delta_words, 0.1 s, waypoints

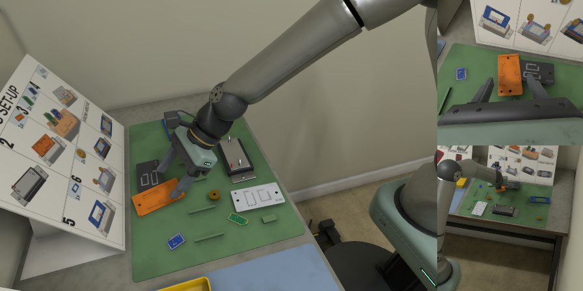R -138 450 394, -63 74 -23, -47 -13 87, 69. Camera 498, -4 67 74, 100 6 0

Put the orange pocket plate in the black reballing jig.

R left 9 down 22 near 4 tipaway 0
